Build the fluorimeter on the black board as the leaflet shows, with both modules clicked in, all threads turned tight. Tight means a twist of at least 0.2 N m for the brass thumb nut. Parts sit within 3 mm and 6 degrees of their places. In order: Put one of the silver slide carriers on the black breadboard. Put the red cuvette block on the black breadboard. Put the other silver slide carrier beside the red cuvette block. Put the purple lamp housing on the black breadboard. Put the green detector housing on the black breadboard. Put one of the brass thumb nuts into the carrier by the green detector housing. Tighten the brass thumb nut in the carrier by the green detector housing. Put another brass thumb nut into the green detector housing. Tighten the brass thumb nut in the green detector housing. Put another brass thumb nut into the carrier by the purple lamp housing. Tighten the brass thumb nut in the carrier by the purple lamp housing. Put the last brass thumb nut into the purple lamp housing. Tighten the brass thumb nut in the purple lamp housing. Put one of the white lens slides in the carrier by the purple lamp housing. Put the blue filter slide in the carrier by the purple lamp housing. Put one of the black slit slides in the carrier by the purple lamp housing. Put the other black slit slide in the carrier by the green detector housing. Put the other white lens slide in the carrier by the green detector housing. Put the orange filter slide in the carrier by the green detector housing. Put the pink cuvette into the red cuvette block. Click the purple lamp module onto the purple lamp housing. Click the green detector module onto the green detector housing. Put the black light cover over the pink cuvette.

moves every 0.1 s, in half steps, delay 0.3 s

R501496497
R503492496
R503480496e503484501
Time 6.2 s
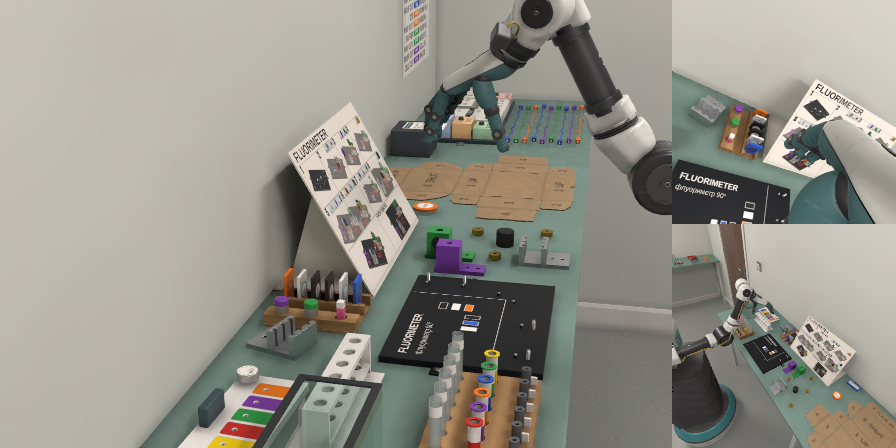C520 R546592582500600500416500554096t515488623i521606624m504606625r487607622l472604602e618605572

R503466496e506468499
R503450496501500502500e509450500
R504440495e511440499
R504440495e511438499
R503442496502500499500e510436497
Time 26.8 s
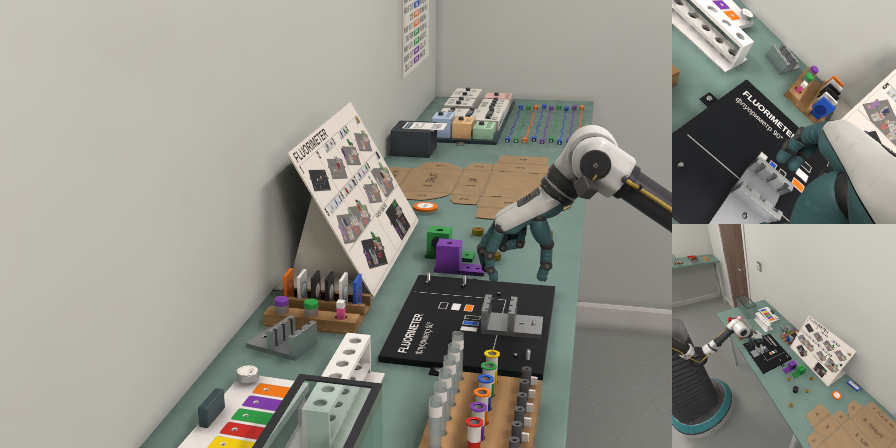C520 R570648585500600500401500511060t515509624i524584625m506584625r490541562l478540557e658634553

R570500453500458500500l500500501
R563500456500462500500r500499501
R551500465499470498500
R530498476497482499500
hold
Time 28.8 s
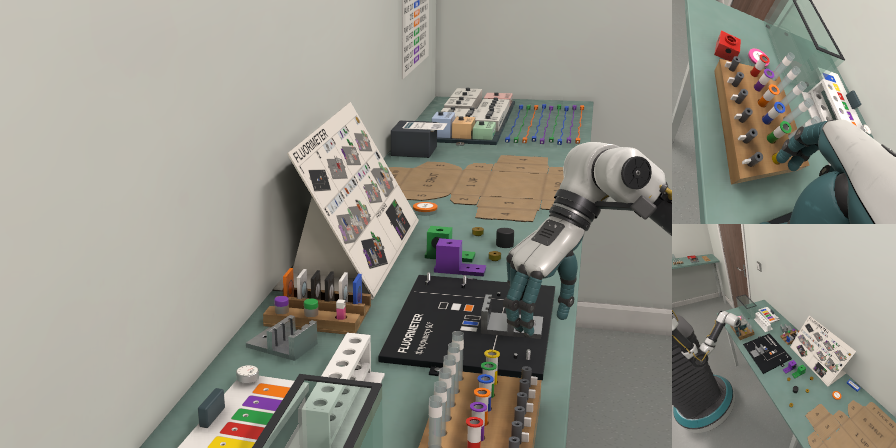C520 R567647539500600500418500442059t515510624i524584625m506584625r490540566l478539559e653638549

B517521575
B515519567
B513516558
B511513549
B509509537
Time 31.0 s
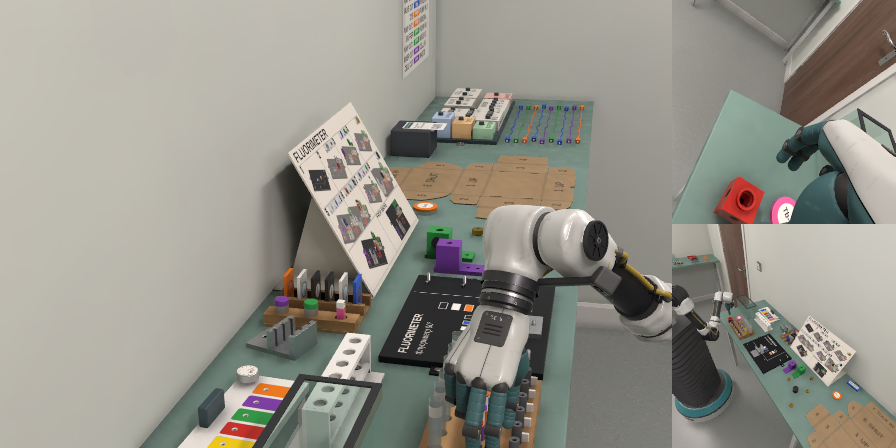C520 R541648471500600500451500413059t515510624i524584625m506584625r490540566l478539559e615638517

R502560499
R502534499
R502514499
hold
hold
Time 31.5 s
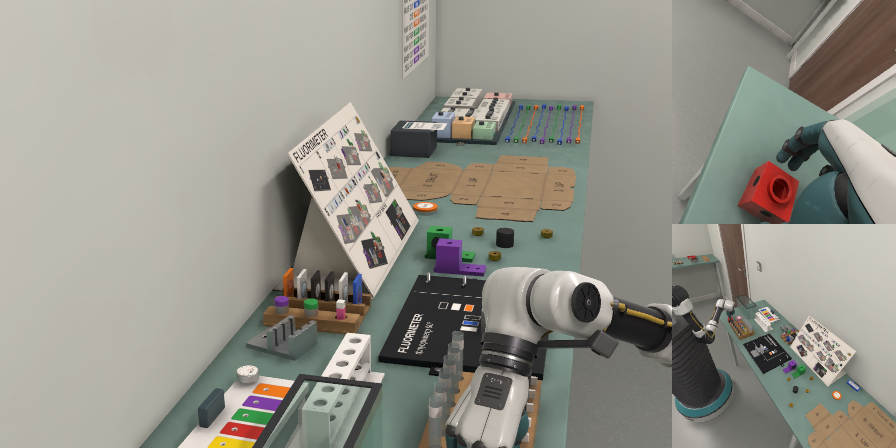C520 R542668470500600500451500413059t515510624i524584625m506584625r490540566l478539559e624640515

hold
hold
hold
R499498498
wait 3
R501498497t500505500i500495500m500495500
R501500497
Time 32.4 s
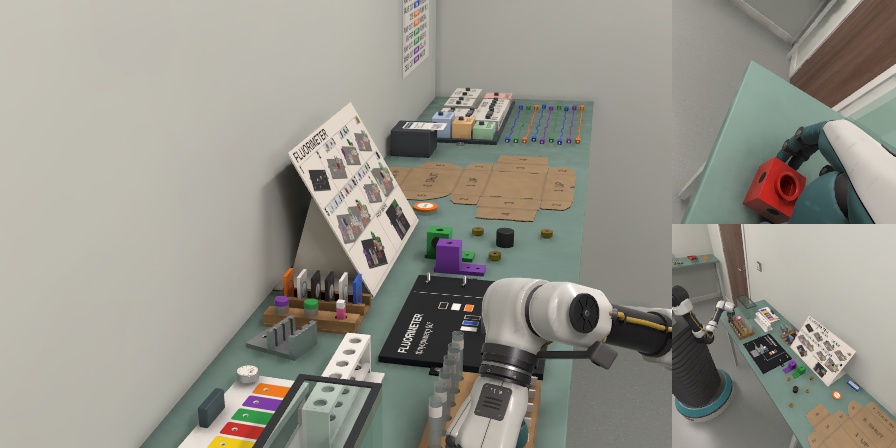C520 R541670470500600500451500413059t515510624i524584625m506584625r490540566l478539559e624640515

Rt500505500i500495500m500495500
Rt500504500i500495500m500495500
Rt500504500i500495500m500495500
Rt500504500i500495500m500495500
Rt500504500i500495500m500495500
Rt500500499i500501500m500499500
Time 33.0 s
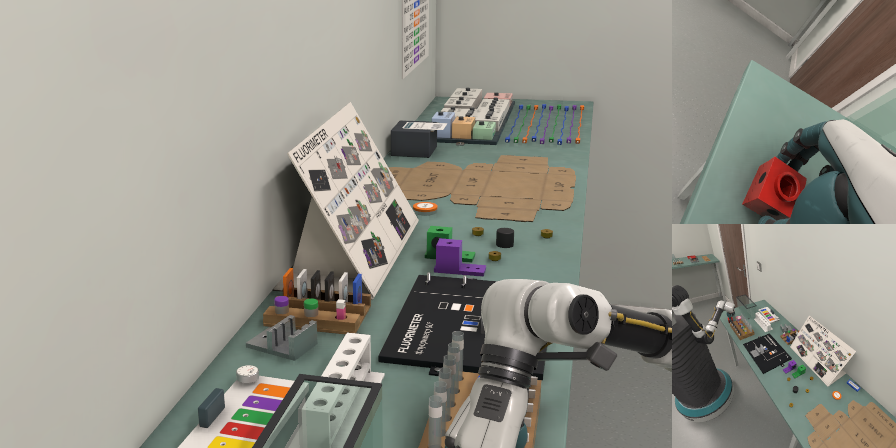C520 R541670470500600500451500413047t515515624i524578625m506578625r490540566l478539559e624640515

Rt501511498i499496499m500496498r500500499l501500499
Rt502522495i499491498m500491497r500500497l501500497
Rt502529493i499486497m499487496
Rt502527493r500500497l501500497
R502490499t502528493i499485497m499486496r500500497
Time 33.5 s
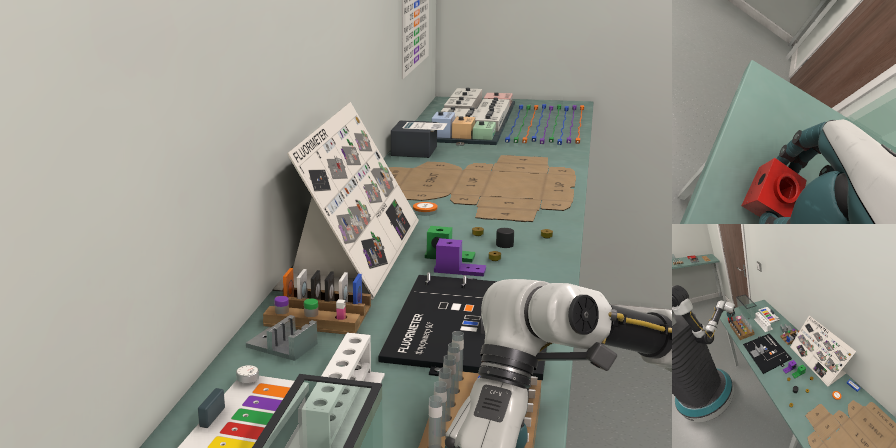C520 R541670470500600500451500413040t515519624i523574625m506574625r490540565l479539559e624640515

R502482499l500500498
R501458497t502528492r500500497l500500498
R499434498
R499404498r500501497l500501498
R499386498
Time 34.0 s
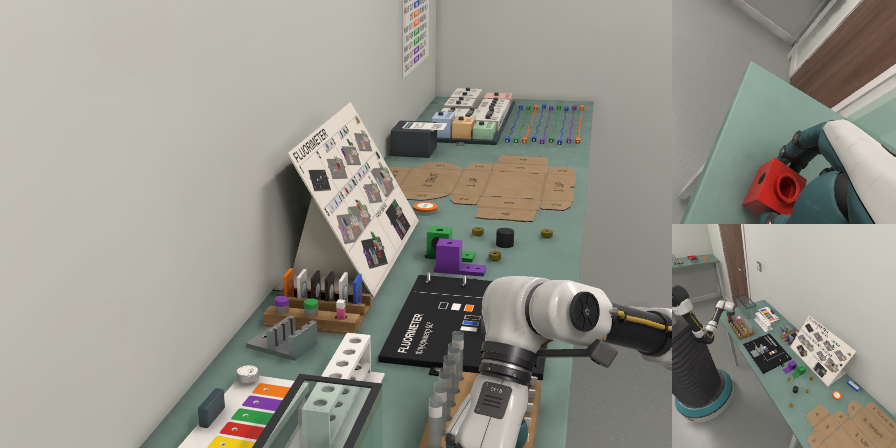C520 R542669470500600500451500413038t515520624i524573625m506573625r490540561l479540555e624640515

R490378503500504500500
R477384513500508500500r499501499l500501499
R454400528500518500500
R432424542500526500500
R412452555499532498500r500501499l500501499
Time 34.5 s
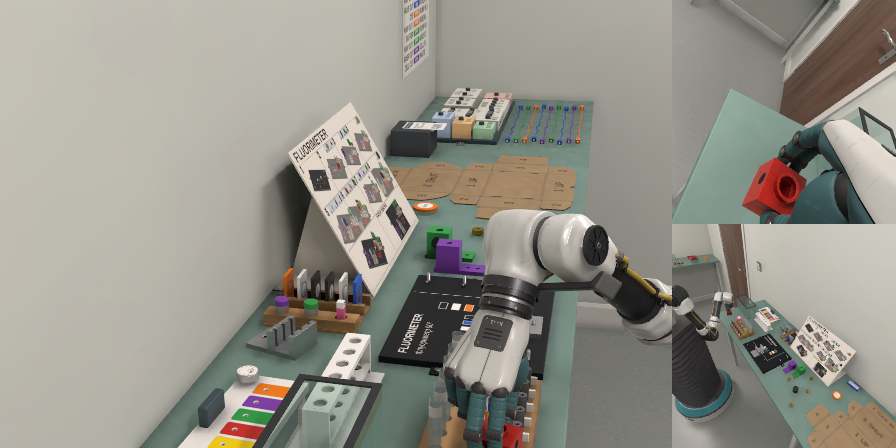C520 R540646471500600500450500413038t515520624i524573625m506573625r490541557l479541552e616638516

R405474564500536500500
R408486573500540500500
R421492580501540502500
R440494590501542502500
R459494600501542502500
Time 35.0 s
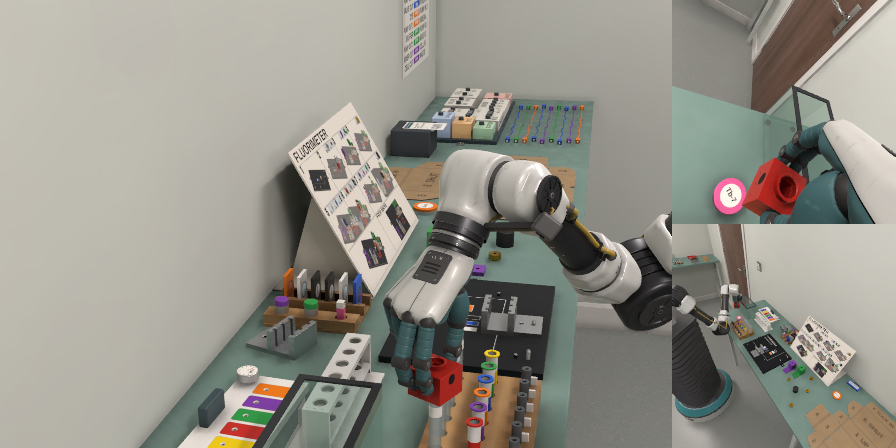C520 R522633482500600500432500427038t515520624i524573625m506573625r490542556l478542551e598629528

R481494611500542500500
R497496616500540500500
R509506612501538502500
R514520600501534502500
R513546577500528500500
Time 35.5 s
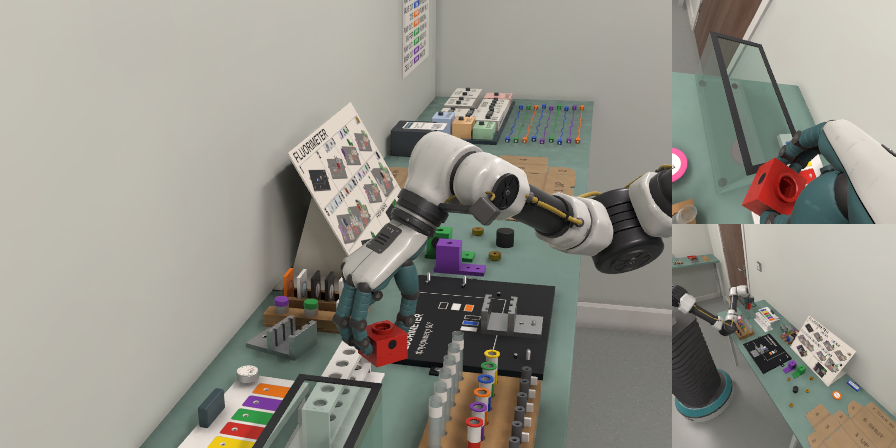C520 R511632505501600500411500454038t515520624i524573625m506573625r490542556l478542551e596617548

R508568557500520500500
R504580532500512500500
R501576515
R501552502
R502524499
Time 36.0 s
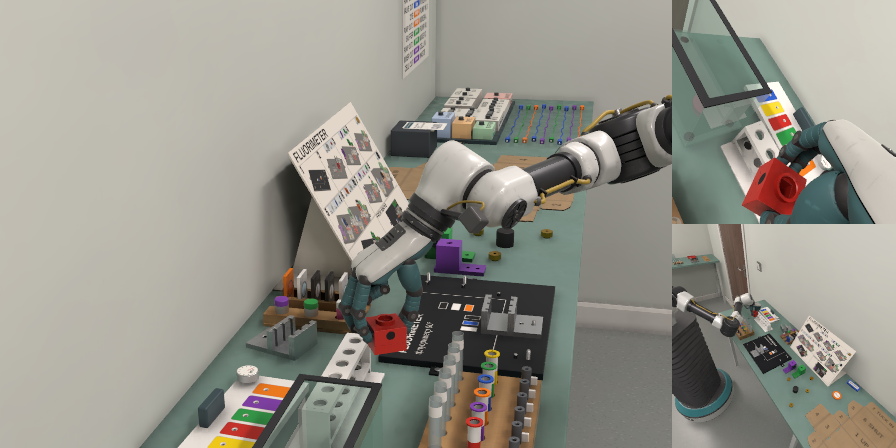C520 R513642525500600500403500475038t515520624i524573625m506573625r490542556l478542551e605593573

hold
hold
hold
B499499498
B497495489
R501496497500502500500 B494489475
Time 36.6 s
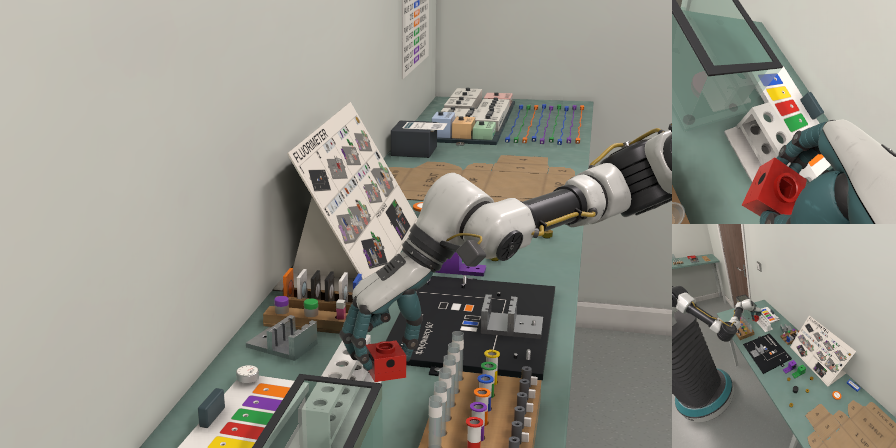C520 R513652527500600500403500476038t515520624i524573625m506573625r490542556l478542551e609604569

B491482459
B487476446
R503496505 B484471435
B482468428
B481467424
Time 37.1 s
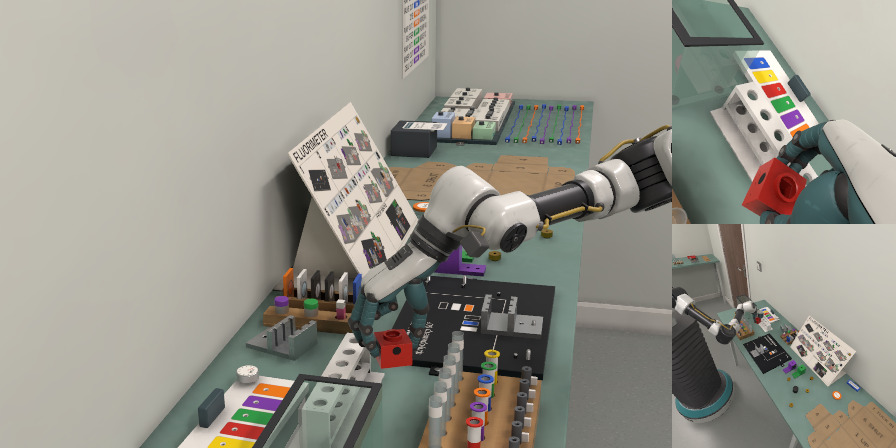C520 R517652539500600500401500483038t515520624i524573625m506573625r490542556l478542551e616604576

B481467423
Rt501528492i498485497m500486496r500501500 B481468426
B483470431
B486475442
B489480454
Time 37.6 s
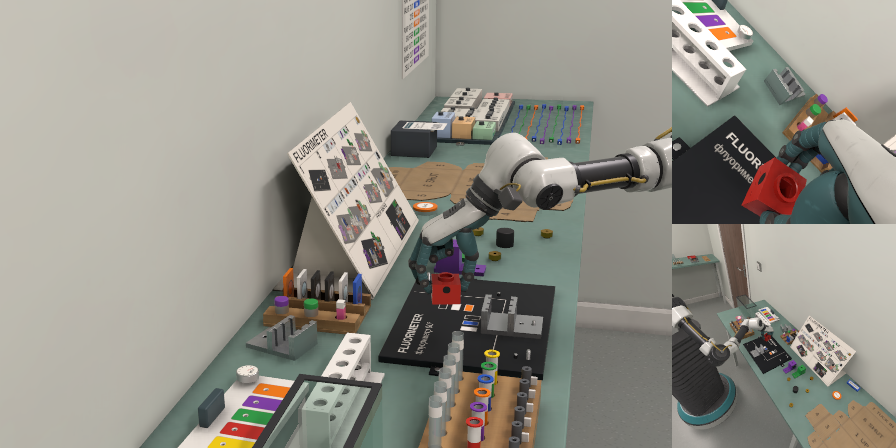C520 R544652591500600500400500508038t515520624i524573625m506573625r490542556l478542551e648605600

B492486468
B496493483
hold
hold
hold
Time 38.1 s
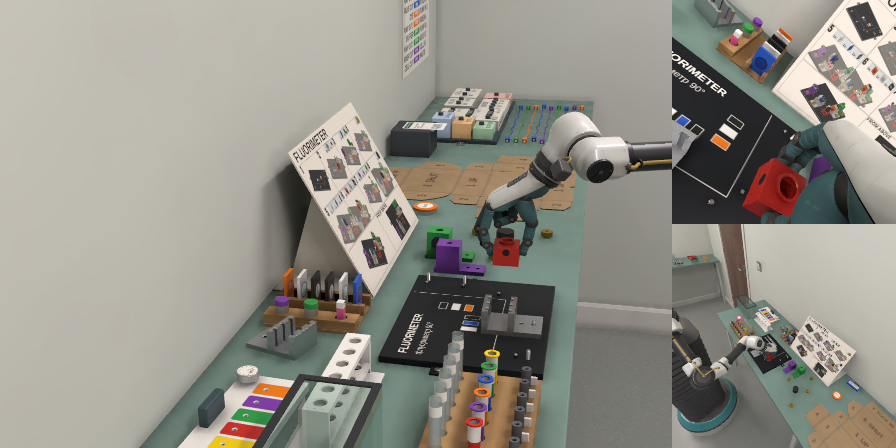C520 R573651624500600500404500527038t514520624i523573625m506573625r490543556l478542551e676605613

hold
hold
hold
hold
hold
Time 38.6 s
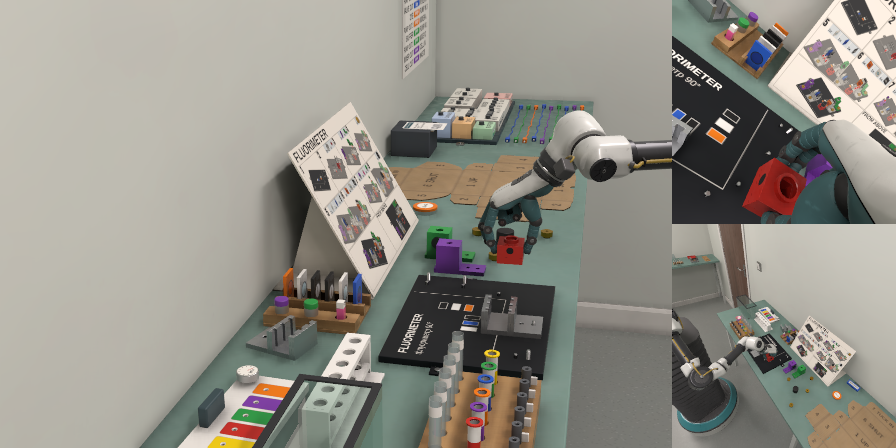C520 R573651624500600500404500528038t514520624i523573625m506573625r490543556l478542551e678605613

hold
hold
Rt503528492
hold
hold
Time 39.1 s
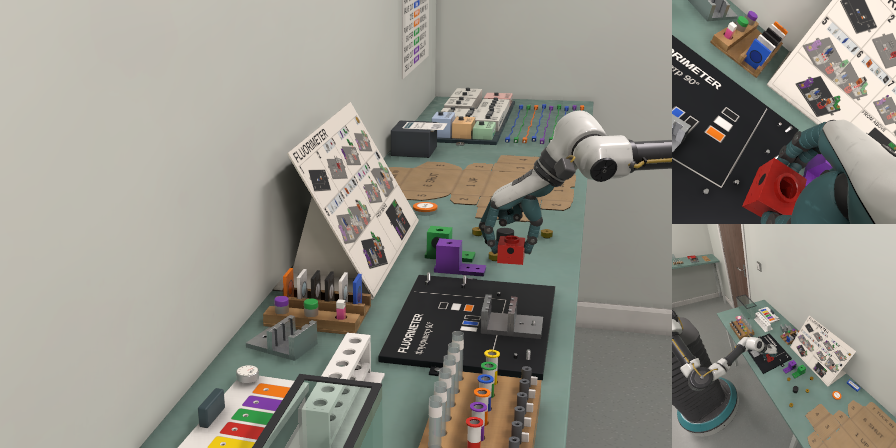C520 R574652625500600500404500528038t514520624i523573625m506573625r490543556l478542551e678605613

R499498494
R492506473
R482518451
R482540446
R485554460
R494546481
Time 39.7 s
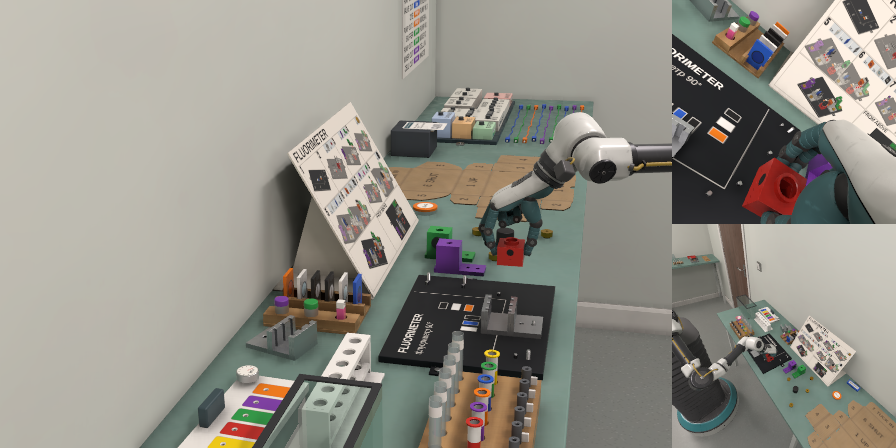C520 R573653622500600500404500528038t514520624i523573625m506573625r490543556l478542551e677607612

hold
R501500497
hold
Rt504528492
hold
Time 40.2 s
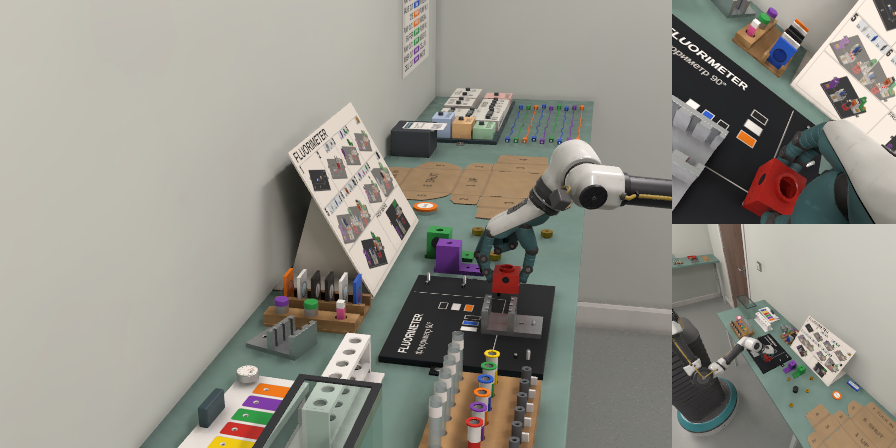C520 R570661616500600500404500528038t514520624i523573625m506573625r490543556l478542551e673622598

R499498498
R499508498
R497518499500502500500
R499520498
R499516498
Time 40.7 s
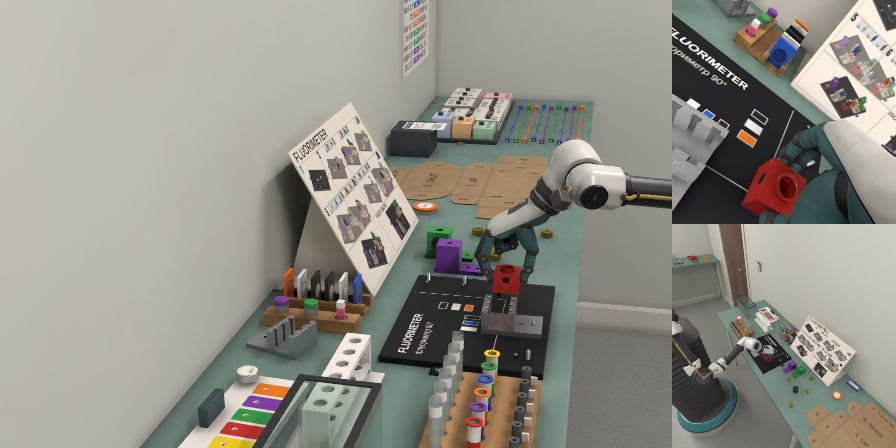C520 R571662616500600500404500528038t516520624i523573625m506573625r490543556l478542551e673622598

R501512497
R501510497
hold
hold
hold
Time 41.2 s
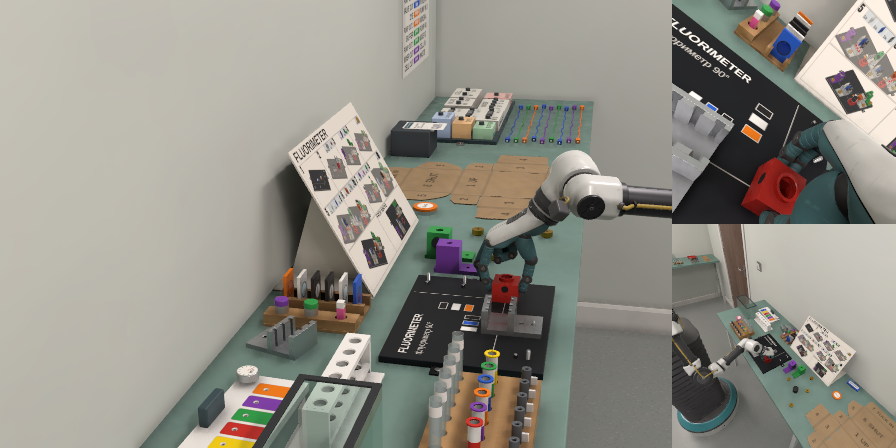C520 R570666616500600500404500529038t516520624i523573625m506573625r490543556l478542551e673624595

Rt501521495i499489498m500490497
Rt500507499i500496499m500496499
R500494500t500499500i500501500m500501500
R500490500t500497500i500503500m500503500
R501472497t500496500i500505500m500505500
R501454497t500488500i500512500m500512500r500499502l501498502
R496438497t500490500i500509500m500509500r500498506l501497504
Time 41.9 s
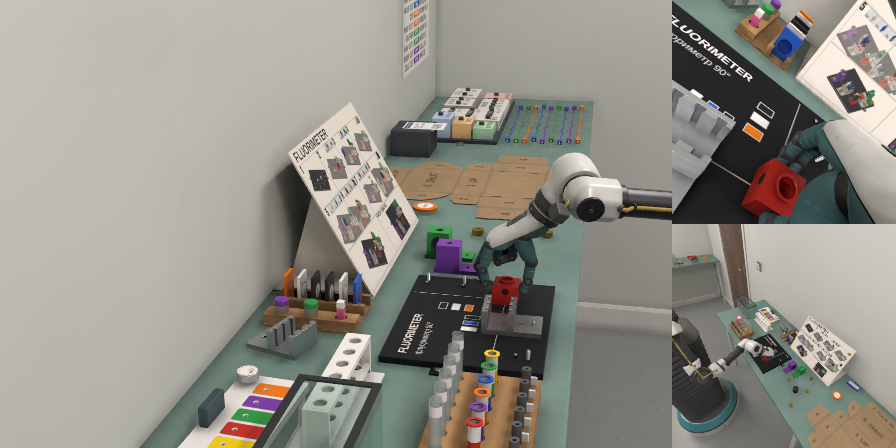C520 R570667616500600500404500529041t516518624i524574625m507574626r490543556l478542551e673625595

R488432500500504500500t500495500r500498506l500499504
R465438503500516500500r500499502l500499503
R439452506500528500500r500500502
R419472506500538500500r500500502l500500502
R412486505502540499500l500500502
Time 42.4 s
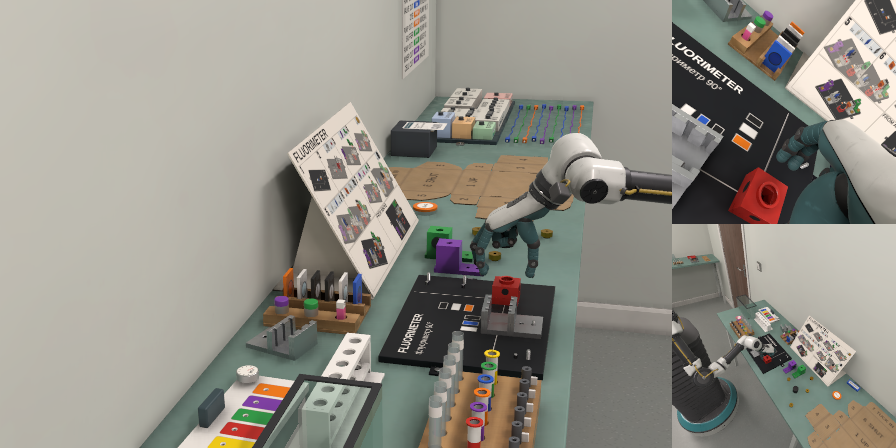C520 R570657616500600500404500530063t516507625i524585626m507585626r490541561l478540555e672620600

R413494504502540499500r500500502
R414496506502540499500r500500502l501500502
R415496508500542500500r500500502
R418496509502540499500
R426496506503536501500
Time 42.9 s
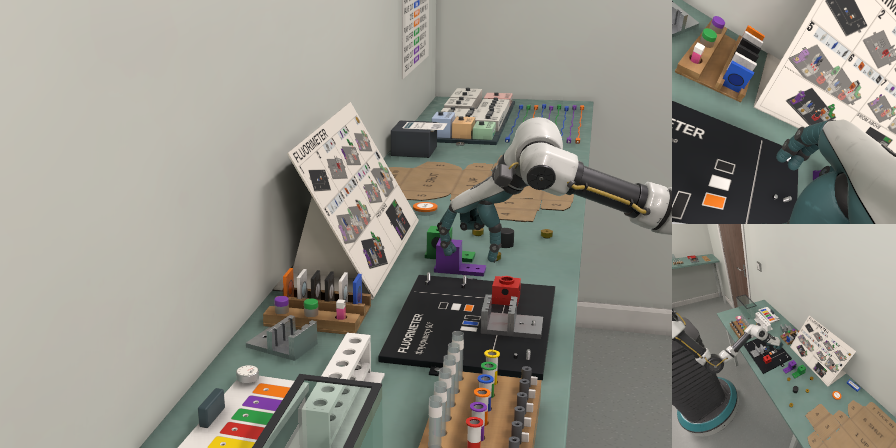C520 R553651618500600500416500554062t516508625i524585626m507585626r490540564l478539558e647628585

R440496503503528501500l500499501
R466498500501518502500
R488496500
hold
hold
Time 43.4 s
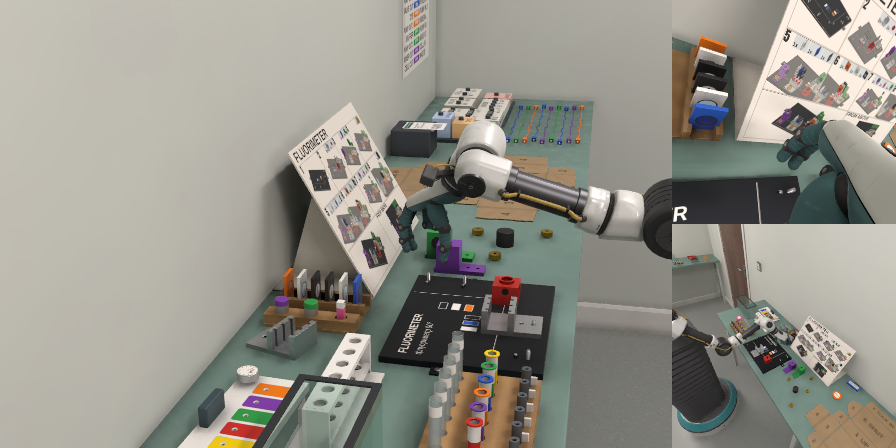C520 R535651620500600499436501577062t516508625i524585626m507585626r490540566l479539559e623621572

hold
hold
hold
hold
R504496498 B502499504
B507495516
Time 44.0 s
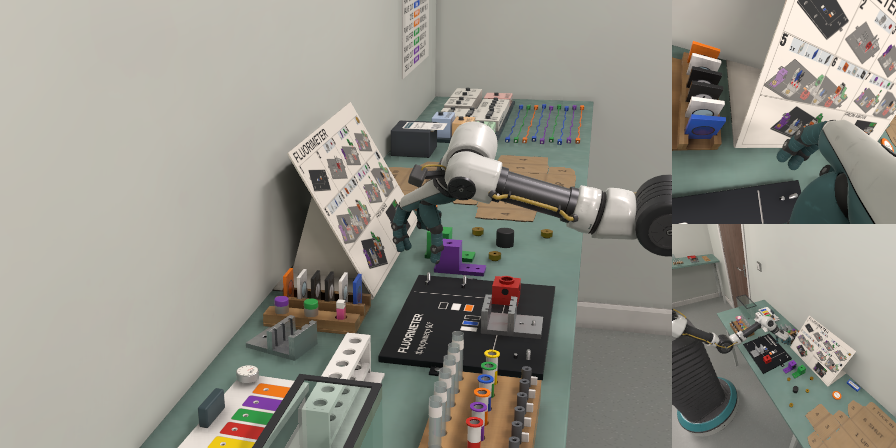C520 R533651620500600500438500579062t516508625i524585626m507585626r490540566l479539560e621620571

B514489534
B521484551
B526481563
B528479568
R497496495502500499500 B529479570
B527481564
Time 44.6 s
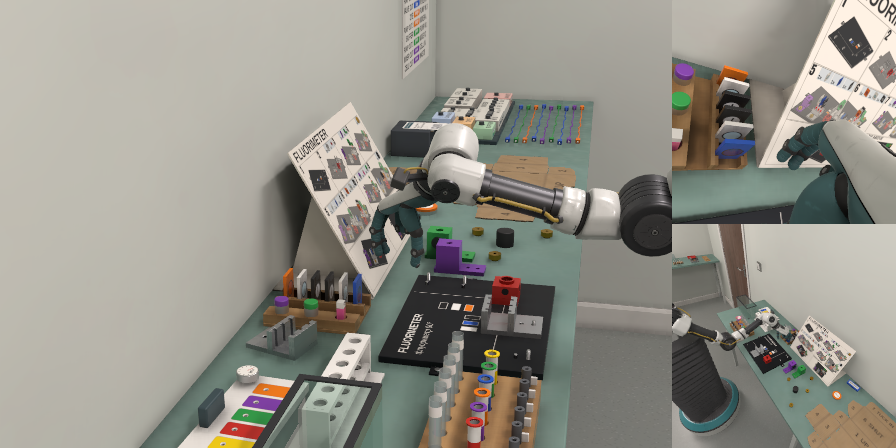C520 R520650612499600500432500573062t516508625i524585626m507585626r490540566l479539560e611620572

B522485553
B515489537
B508494519
hold
Rt499500500
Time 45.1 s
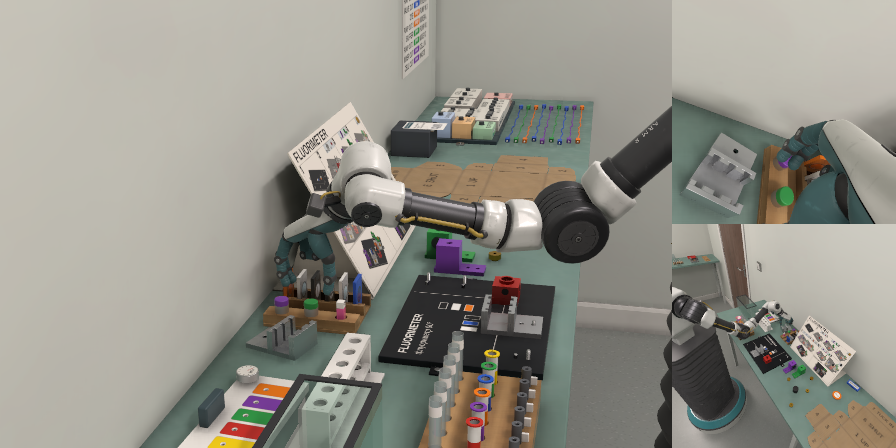C520 R483651587501600500417500556062t516508625i524585626m507585626r490540566l479539560e583620567

hold
hold
hold
hold
hold
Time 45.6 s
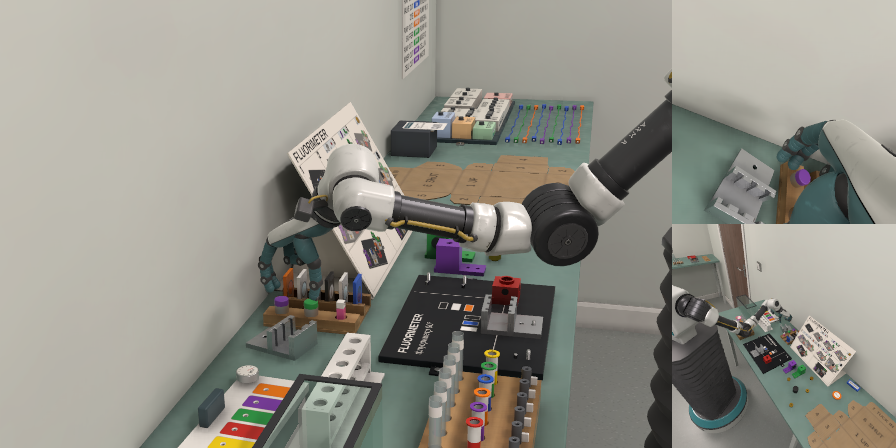C520 R480650582500600500415500553062t515508625i524585626m507585626r490540566l479539560e579620566

hold
hold
hold
R502522495
R500548491
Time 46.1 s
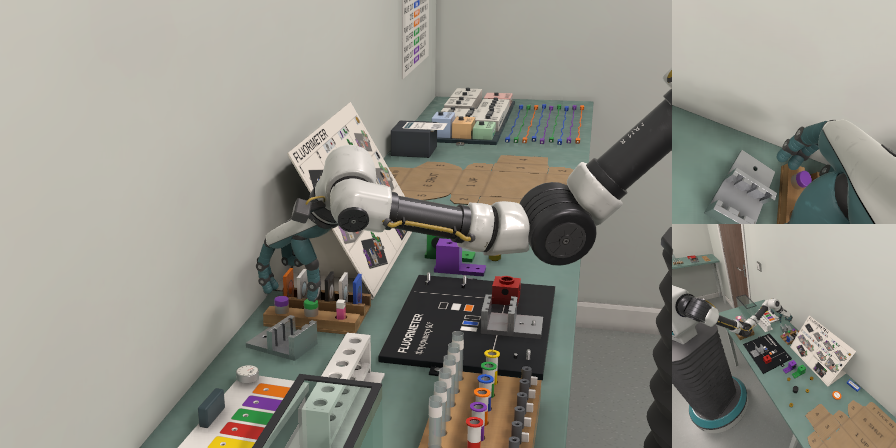C520 R479651582500600500415500553062t515508625i524585626m507585626r490540566l479539560e579620566

R500572488
R500570491
R502562495
R503546496
R504524498
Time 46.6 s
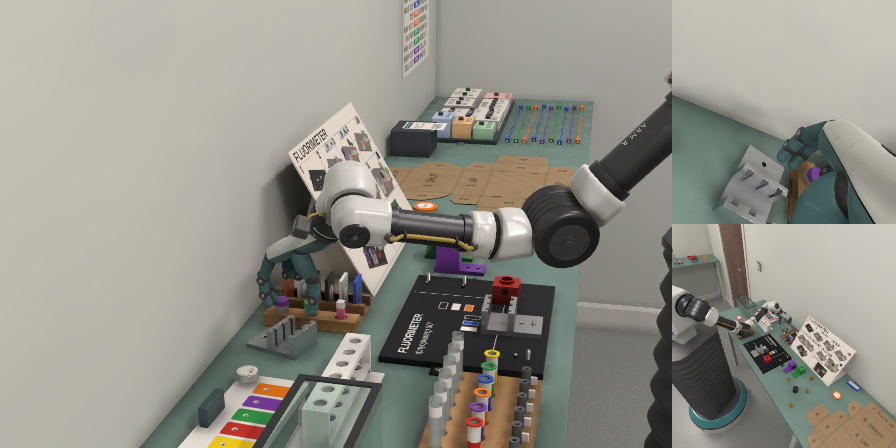C520 R479658581500600500415500553062t515508625i524585626m507585626r490540566l479539560e579621564

hold
hold
hold
R502496499t500504500i500495500m500495500
R502498499
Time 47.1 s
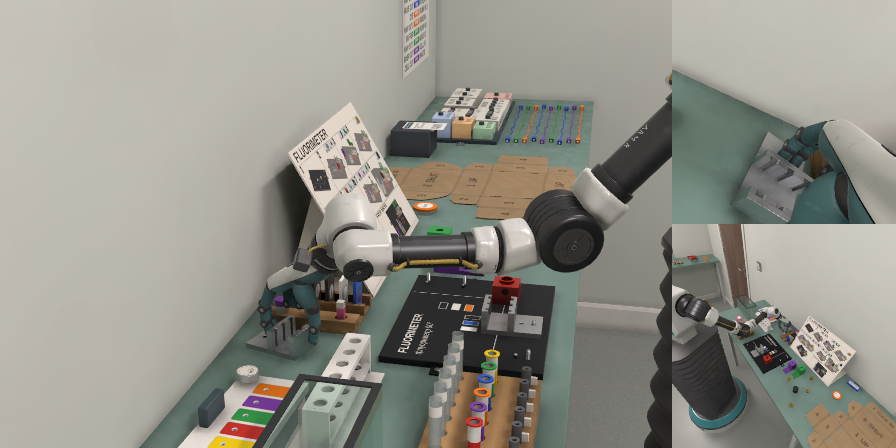C520 R479668581500600500415500553062t515508625i524585626m507585626r490540566l479539560e580622563

Rt500504500m500495500
Rt500504500i500495500m500495500
Rt500504500i500495500m500494500
Rt500504500i500495500m500500499
Ri500498499m500498499
Rt501516498i499493499m499493498r500500498l500501498
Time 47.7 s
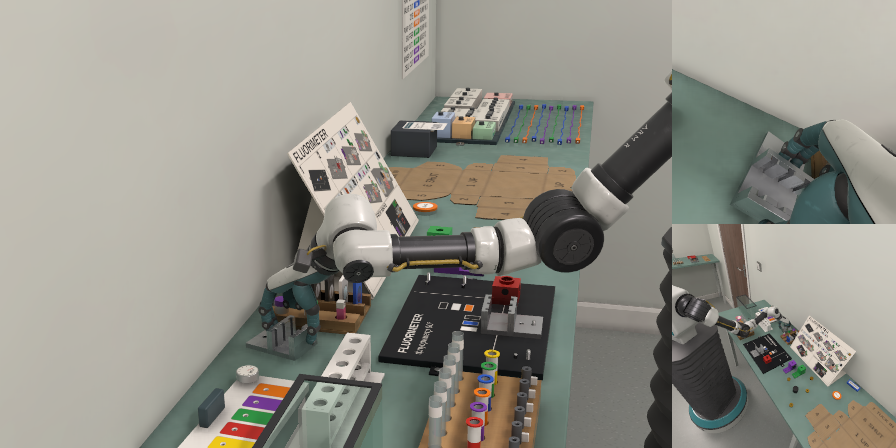C520 R479669581500600500415500553052t515512625i524580626m507580626r490540566l479539560e580622563

Rt502526495i499488498m499487497r500500497l501500497
Rt502529493i499486497m499486496l501501497
R502490499t502530493i499484497m500485496r500500497l501501497
R504480498r500500497
R504456498r500500497l500500498
